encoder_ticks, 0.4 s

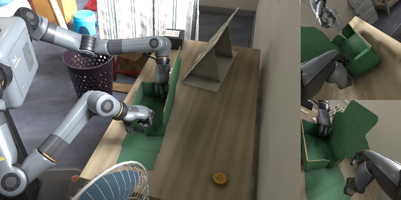R joints 13 43 -21 128 29 -72 25, 554 -174 128, 16 4 -99, 92 35 16, 25, tips 17 19 108, 27 76 109, 6 44 75, -13 41 67. L joints 46 24 -19 67 69 -89 -78, 652 141 39, 14 1 -99, 18 98 3, 22, tips 17 -26 123, 25 -64 125, 6 -64 124, -14 -64 120. Torso joints 646. Base. Camera 565 -964 926, 2 76 -64, 100 -4 -2
2200,2532,1806,3499,2381,1225,2332,25,17,19,108,27,76,109,6,44,75,-13,41,67,2574,2317,1830,2808,2837,1031,1155,22,17,-26,123,25,-64,125,6,-64,124,-14,-64,120,646,0,0,2048

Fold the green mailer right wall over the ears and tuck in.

2098,2646,1941,3453,2682,1327,2040,20,17,20,107,26,72,109,6,43,75,-13,41,66,2576,2332,1846,2856,2843,1002,1199,70,17,-2,124,28,-90,125,6,-90,125,-16,-90,121,646,0,0,2048
